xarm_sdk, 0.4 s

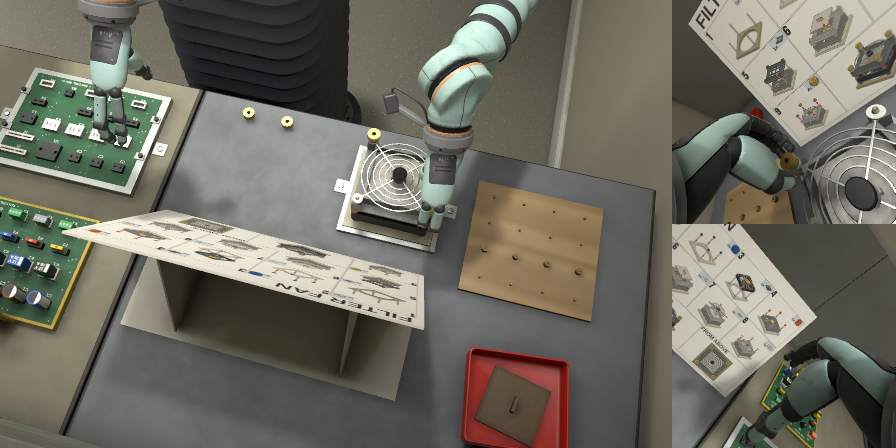R 462 16 244, 0 0 -100, 100 0 0, 81, tips 13 -10 103, 18 89 104, 3 90 105. L 439 414 95, -1 0 -100, -98 -21 1, 22, tips 12 -22 105, 20 -57 105, 6 -57 105. Base. Camera 841 386 933, -38 -10 -92, -25 97 0
right.set_servo_cartesian([461.7, 15.8, 244.5, -179.9, 0.1, 89.9])
right.set_gripper_position(850)
right.move_thumb(12.6, -10.3, 103.3)
right.move_index(17.8, 89.0, 104.3)
right.move_middle(3.4, 89.6, 105.3)
left.set_servo_cartesian([438.9, 414.0, 94.8, 179.6, -0.2, -78.1])
left.set_gripper_position(234)
left.move_thumb(12.3, -21.8, 104.5)
left.move_index(20.1, -56.6, 105.2)
left.move_middle(5.6, -56.7, 105.3)
base.move(0.0, 0.0, 0.0)

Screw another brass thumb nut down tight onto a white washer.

right.set_servo_cartesian([462.2, 15.3, 244.4, -179.9, 0.0, 89.9])
left.set_servo_cartesian([441.6, 415.0, 97.1, 180.4, -0.3, -22.2])
left.set_gripper_position(236)
left.move_thumb(11.8, -22.2, 104.7)
left.move_index(20.1, -56.7, 105.2)
left.move_middle(5.6, -56.5, 105.2)
base.move(-0.1, -0.1, 0.0)
